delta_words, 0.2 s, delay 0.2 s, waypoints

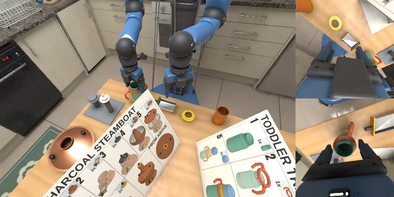R -117 527 493, 0 100 0, 85 0 -53, 82. L 77 471 394, 0 100 0, -99 0 -13, 78. Base. Camera 630, -8 79 61, 99 10 0

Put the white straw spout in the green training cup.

R left 14 up 45 near 7 ccw 1 close 32 L right 0 B500500500
